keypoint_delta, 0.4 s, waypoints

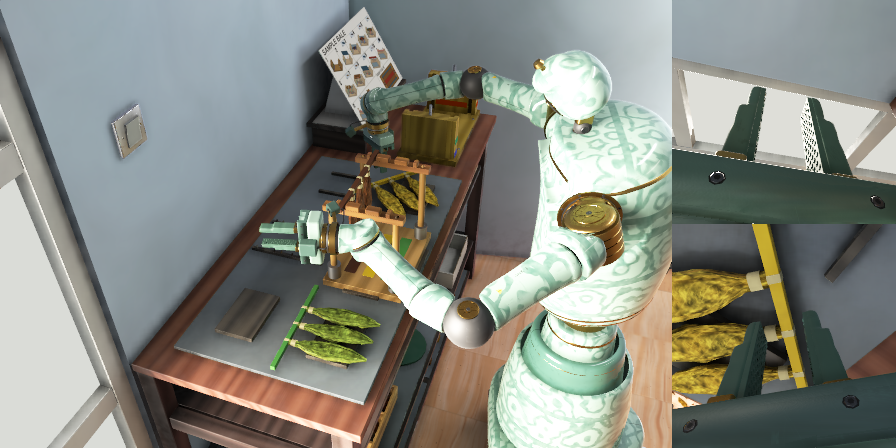R 86 1073 1697, 5 99 -9, -43 11 90, 30. L -186 845 1080, -99 0 13, 0 100 -1, 30. Base. Camera 1156, -3 60 80, 100 5 0

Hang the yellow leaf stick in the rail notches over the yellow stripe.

R505554492498501501498500501 L500500500 B500500500
